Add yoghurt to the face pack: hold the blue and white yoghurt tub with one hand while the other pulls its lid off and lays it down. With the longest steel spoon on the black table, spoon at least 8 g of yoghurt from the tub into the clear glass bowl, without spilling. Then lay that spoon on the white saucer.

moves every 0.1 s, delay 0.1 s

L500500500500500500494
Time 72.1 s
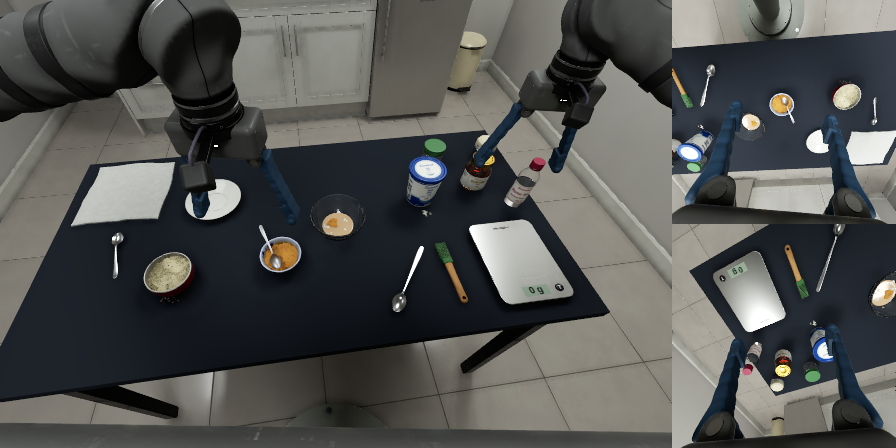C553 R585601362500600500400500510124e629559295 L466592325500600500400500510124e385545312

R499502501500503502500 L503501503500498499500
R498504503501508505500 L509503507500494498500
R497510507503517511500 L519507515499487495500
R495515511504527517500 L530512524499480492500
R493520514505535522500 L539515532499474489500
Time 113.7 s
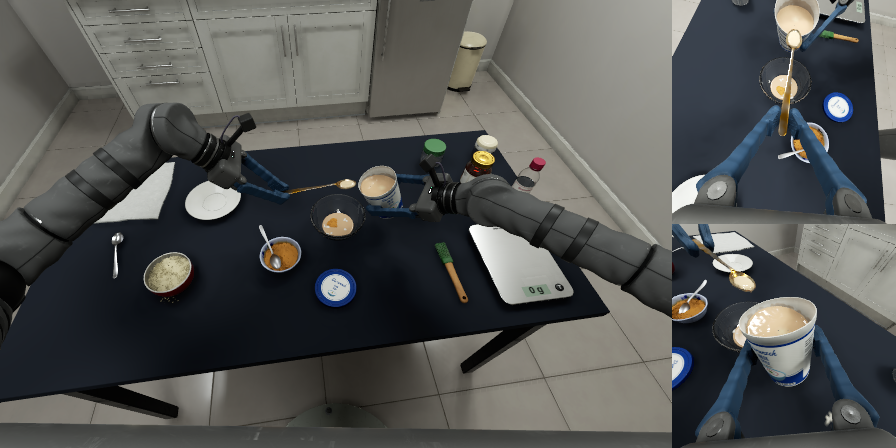C553 R525641380431550552546475585081e624593284 L471629369565575511516500401011e381593294

hold
L500500500
hold
hold
hold
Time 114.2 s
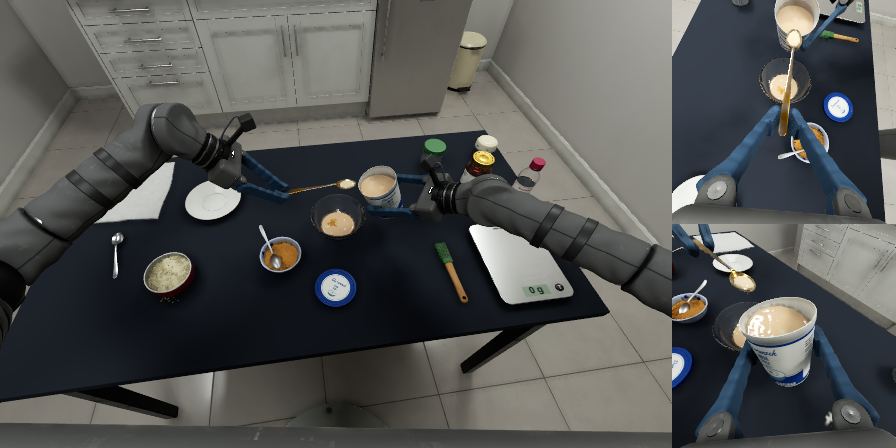C553 R525641380431550552546475585081e624593284 L471629369565575511516500401011e381593294

hold
hold
hold
hold
hold
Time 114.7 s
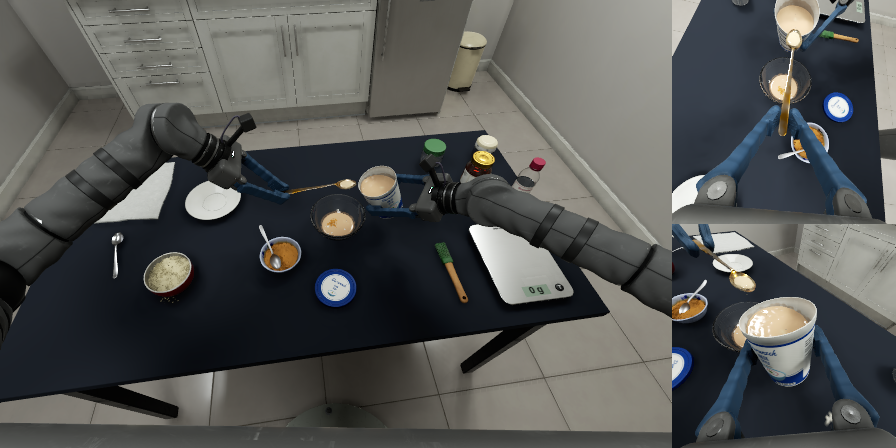C553 R525641380431550552546475585081e624593284 L471629369565575511516500401011e381593294

hold
hold
hold
hold
hold
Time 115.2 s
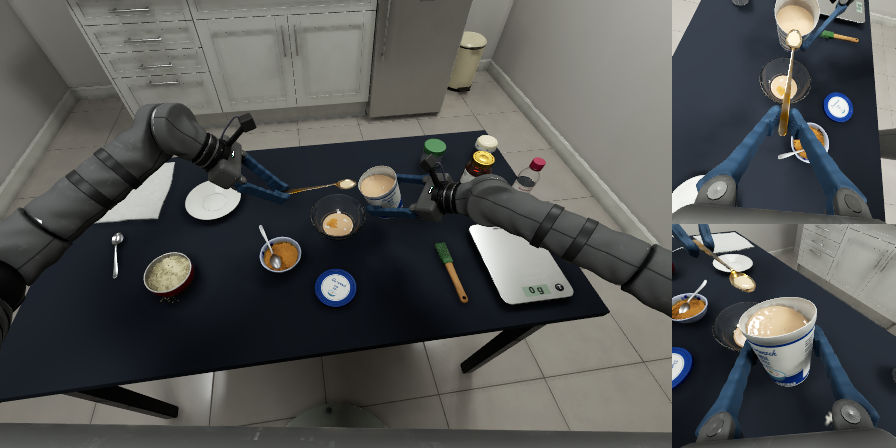C553 R525641380431550552546475585081e624593284 L471629369565575511516500401011e381593294

hold
hold
hold
hold
hold
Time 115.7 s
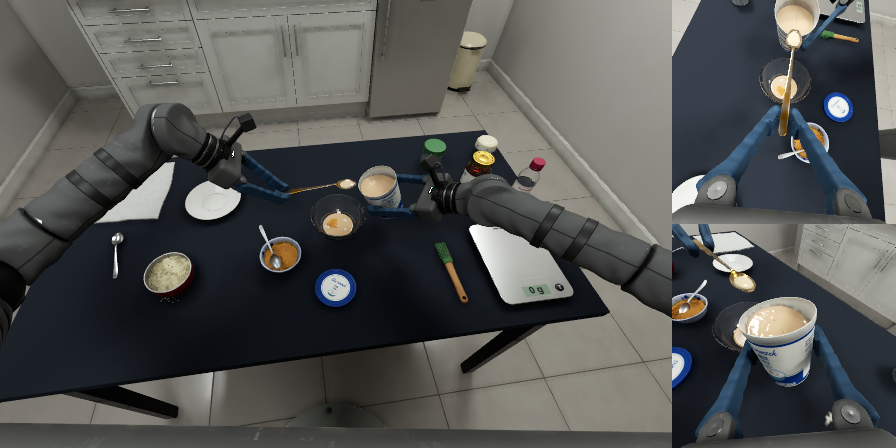C553 R525641380431550552546475585081e624593284 L471629369565575511516500401011e381593294

hold
hold
hold
hold
hold
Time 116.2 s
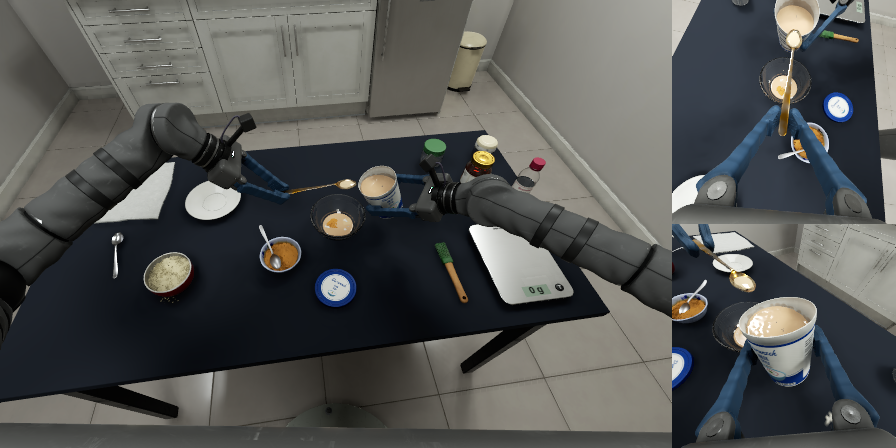C553 R525641380431550552546475585081e624593284 L471629369565575511516500401011e381593294

hold
hold
hold
hold
hold
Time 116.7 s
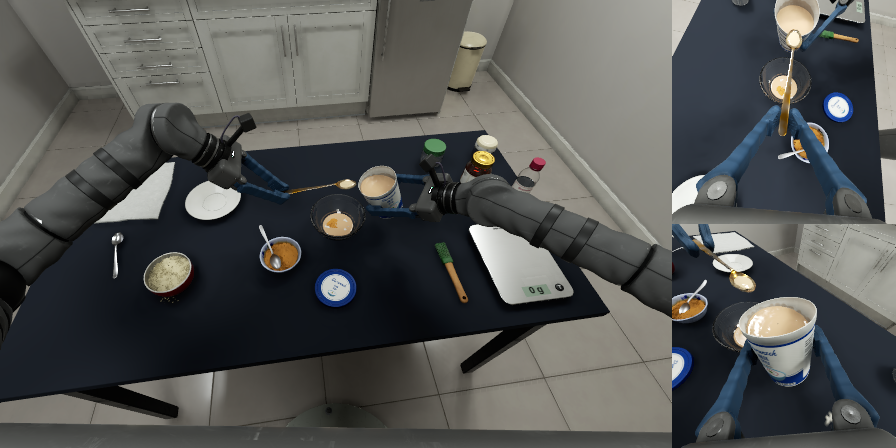C553 R525641380431550552546475585081e624593284 L471629369565575511516500401011e381593294

hold
hold
hold
hold
hold
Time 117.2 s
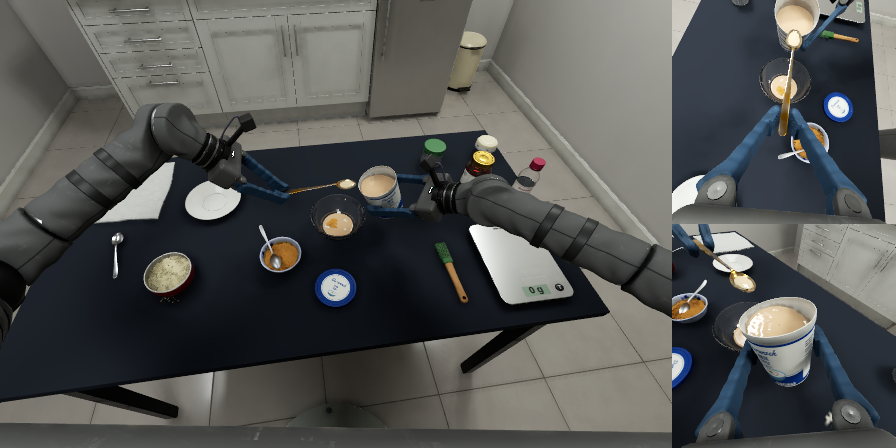C553 R525641380431550552546475585081e624593284 L471629369565575511516500401011e381593294

hold
hold
hold
hold
hold
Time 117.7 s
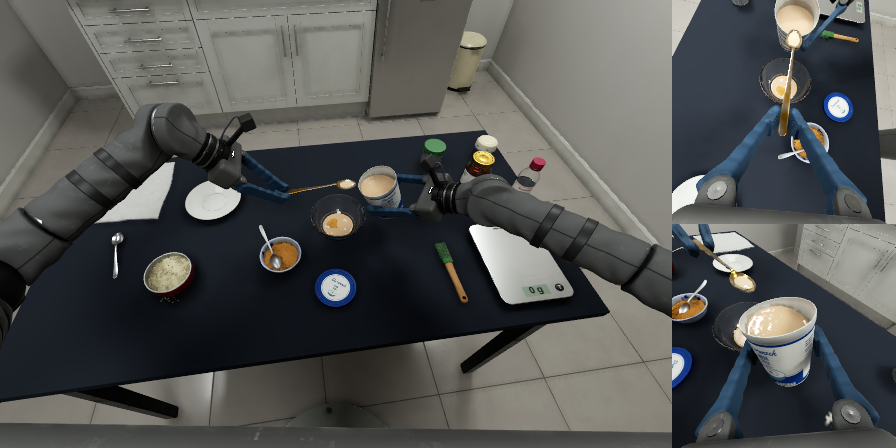C553 R525641380431550552546475585081e624593284 L471629369565575511516500401011e381593294

hold
hold
hold
hold
hold
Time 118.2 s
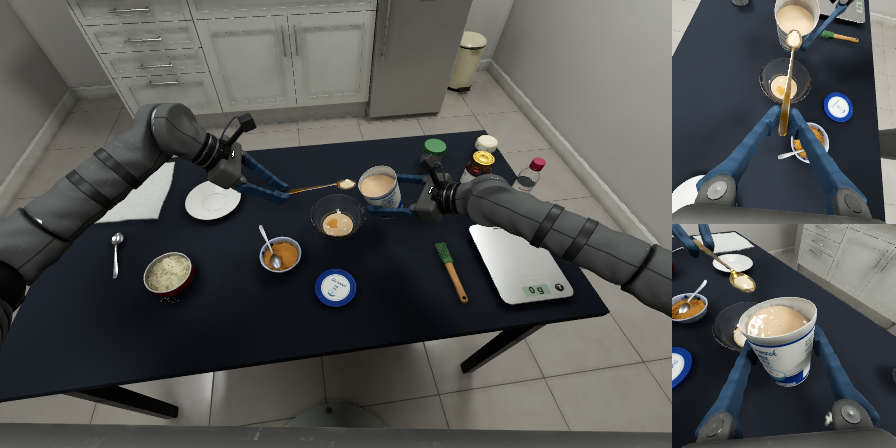C553 R525641380431550552546475585081e624593284 L471629369565575511516500401011e381593294

hold
hold
hold
hold
hold
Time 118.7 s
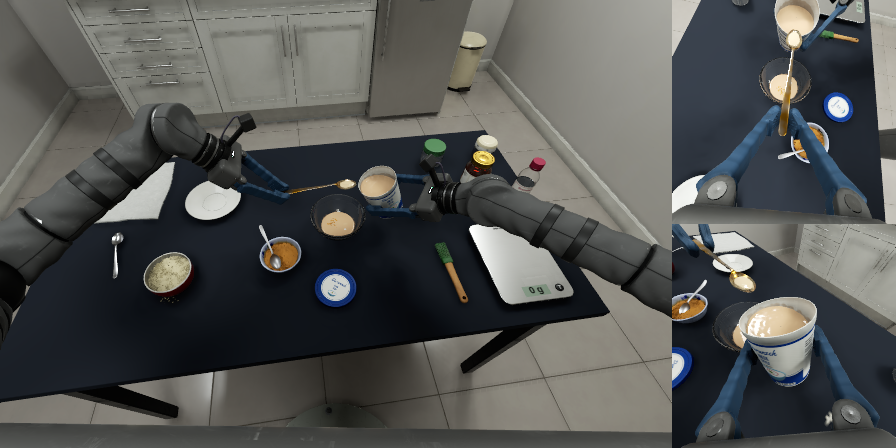C553 R525641380431550552546475585081e624593284 L471629369565575511516500401011e381593294

L497501500500500503500
L494501499499500507500
L491499499498500513500
L492496498496500519500
L497490499496500525500
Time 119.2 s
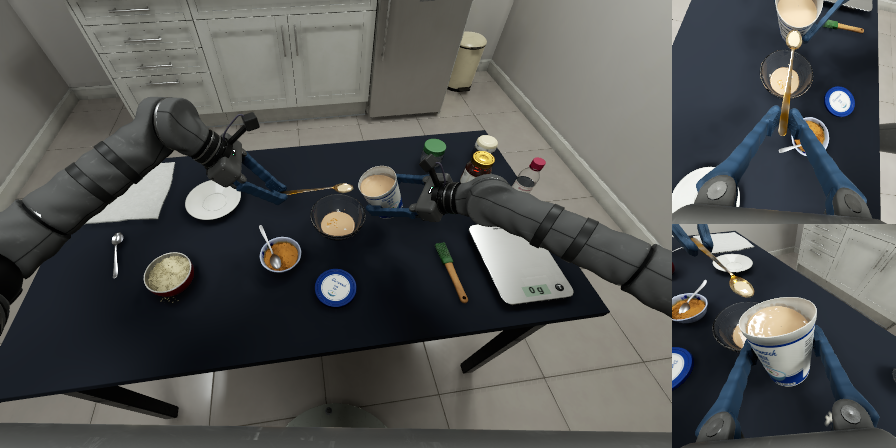C553 R525641380431550552546475585081e624593284 L468629369555583509516500401011e382588298

L504485500495500528500
L508481502495500529500
L510479502495500529500
L510479502496500528500
L509480502496500527500
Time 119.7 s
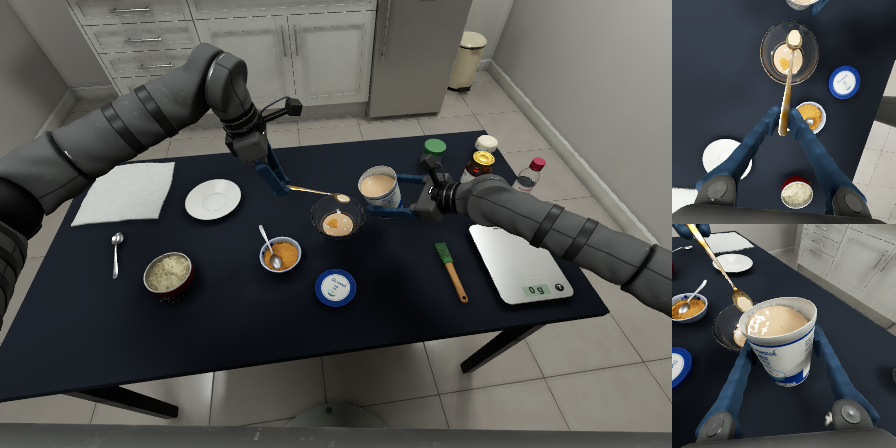C553 R525641380431550552546475585081e624593284 L471623369521598503516500401011e392574312

L507484502497500521500
L505488501498500515500
L502493500499500508500
hold
L499500500500500498500
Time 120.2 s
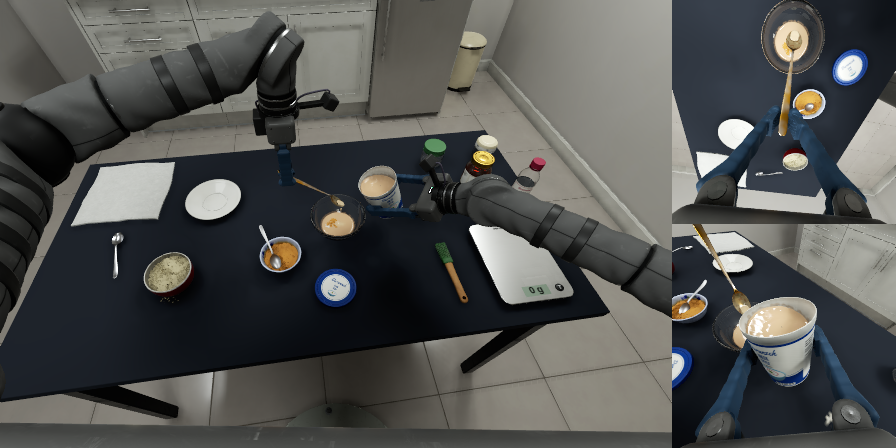C553 R525641380431550552546475585081e624593284 L473617369495600500516500401011e407558323

L497501499501500492500
L493503499502500485500
L489504498503500478500e456536473
L488506498504500472500
L488508498505500469500
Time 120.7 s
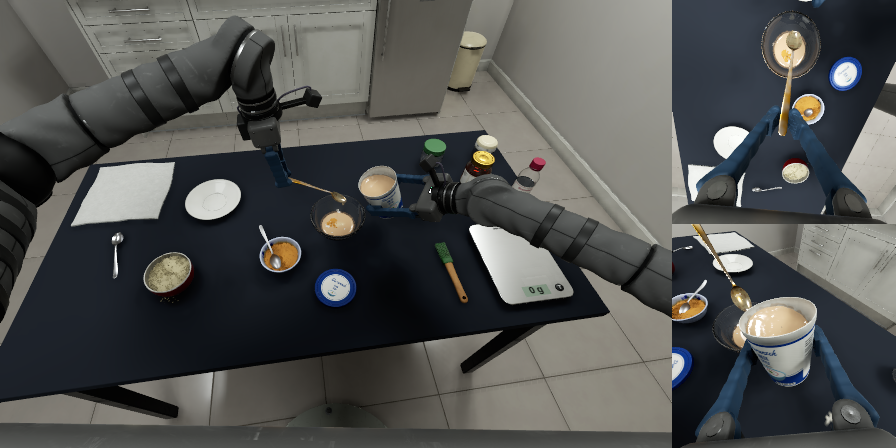C553 R525641380431550552546475585081e624593284 L471618369513599502516500401011e399564319

L492510499505500469500
L496512499505499472500
L499511500504499478500
L500508500503499485500
L501504501502500491500
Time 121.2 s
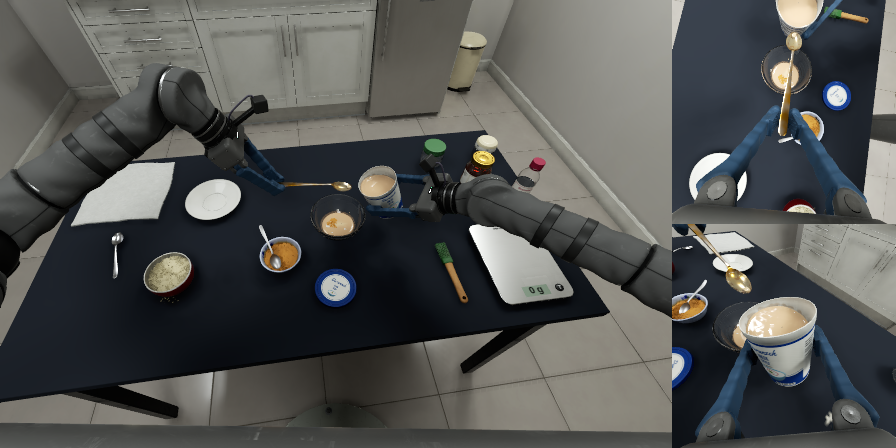C553 R525641380431550552546475585081e624593284 L469623369553585508516500401011e382584300

L501502500
hold
hold
hold
hold
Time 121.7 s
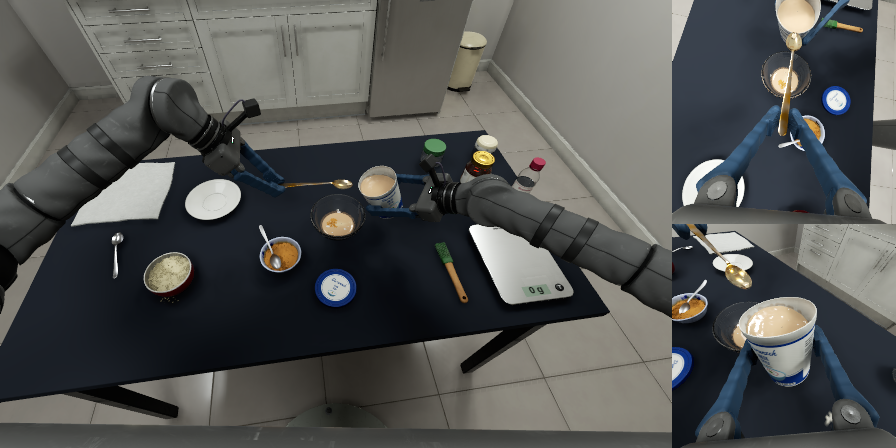C553 R525641380431550552546475585081e624593284 L469623369556582509516500401011e381586299

hold
hold
hold
hold
hold
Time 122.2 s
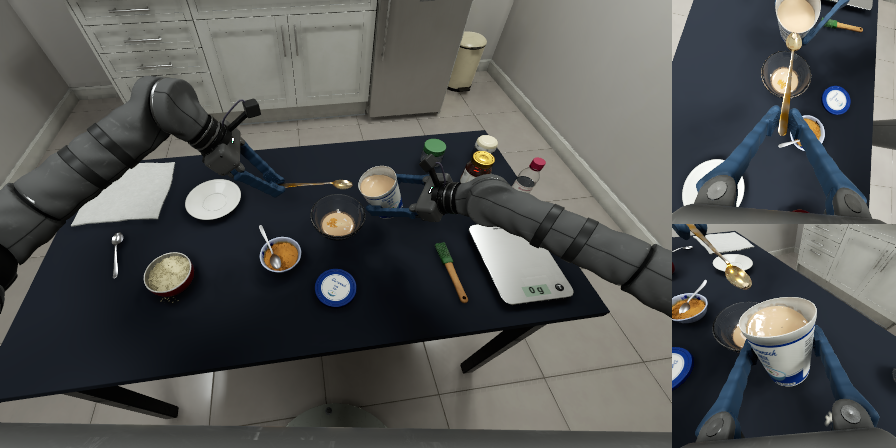C553 R525641380431550552546475585081e624593284 L469623369556583509516500401011e381586299

hold
hold
hold
hold
hold
